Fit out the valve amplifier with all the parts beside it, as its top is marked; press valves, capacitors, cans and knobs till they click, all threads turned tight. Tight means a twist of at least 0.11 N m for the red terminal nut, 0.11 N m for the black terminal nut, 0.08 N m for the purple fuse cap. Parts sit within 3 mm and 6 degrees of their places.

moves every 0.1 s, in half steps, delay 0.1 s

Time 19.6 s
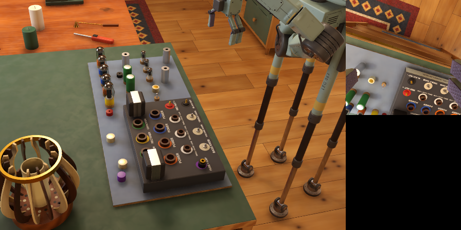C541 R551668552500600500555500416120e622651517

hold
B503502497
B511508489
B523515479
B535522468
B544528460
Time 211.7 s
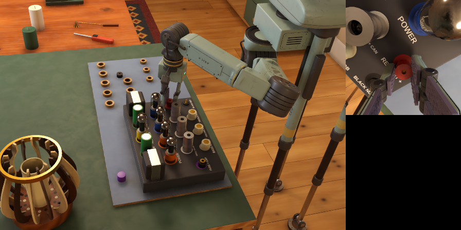C541 R510716521500600500409500540022e585672474

R500504502500620500500e498508498
R500504502500620500500e500506498
R500504502500618500500e502500500
R500504502500618500500e500500500
R500504502500618500500e500502500
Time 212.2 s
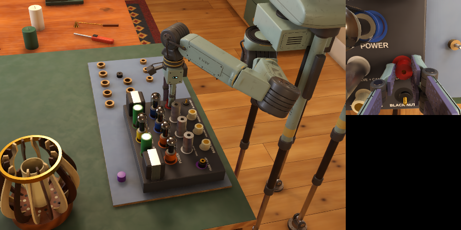C541 R510716521500600500488500599022e585672474

R500504502500620498500e498504498
R500504502500616498500e498494502
R500504502500616500500e498508498
R502504502500620500500e500502500
R502504502500618498500e498504498
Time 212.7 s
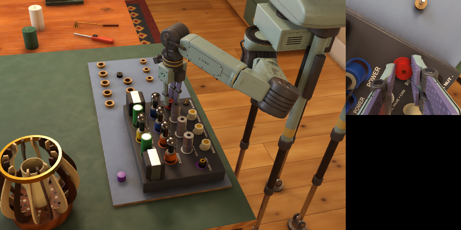C541 R510716521500600500579500562022e585673474

R502504502500620500500e500496502
R502504502500620500500e498504500
R502504502500618500500e498504500
R502504502500618500500e500498502
R502504502500618500500e500500500
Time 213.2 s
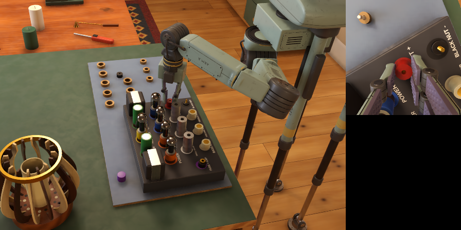C541 R510716521500600500589500454022e585673474

R502504502500618500500e500500500
R502504500500618500500e500508498
R502504500500618500500e502496502
R502504500500614500500e500508498
R502502500500596500500
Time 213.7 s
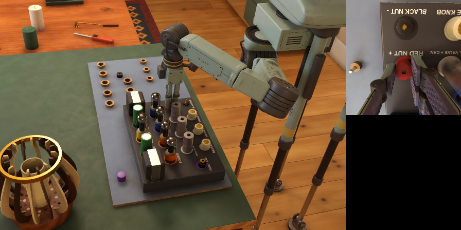C541 R510716521500600500517500401022e585673473

R500502500500572500500
R500502500500540500500
hold
hold
hold
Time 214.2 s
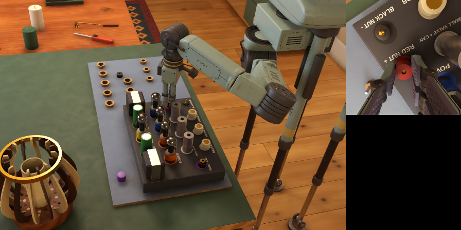C541 R510716521500600500474500403022e583677473

R500500500
R500496500
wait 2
R500498500500500500510
R500500500500498500500
R500500500500490500500
R500502500500476500500
R500502500500452500500
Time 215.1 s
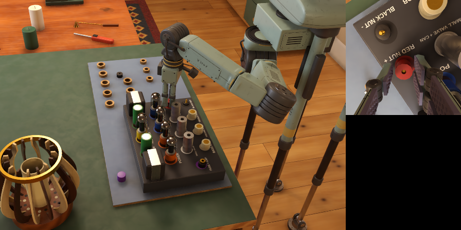C541 R510716521500600500477500403032e583677473

R500500500500430500500e516462510
R502500500500410500500
R500500500500398500500
R500500500500392500500
R500500500500392500500e508474509
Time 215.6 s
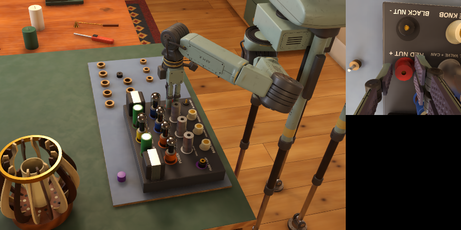C541 R510717521500600500540500409032e586668475

R500500500500390500500e507480507
R500500500500392500500e500496502
R500500500500390500500e502498502
R500500500500392500500e500506498
R500500500500392500500e499508496
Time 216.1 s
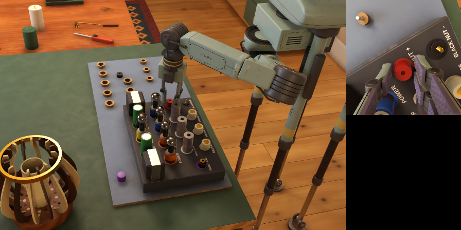C541 R510717522500600500598500481032e588663477

R500500500500390500500e500502498
R500500500500388500500e502498500
R500500500500390500500e501492504
R500500500500392500500e500504498
R500500500500390500500e500502500
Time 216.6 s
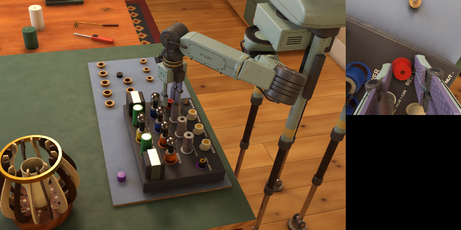C541 R510717522500600500572500570032e588663477

R500500500500392500500e500506498
R500500500500392500500e502496502
R500500500500392500500e500498500
R500500500500390500500e500502498
R500500500500392500500e500500500
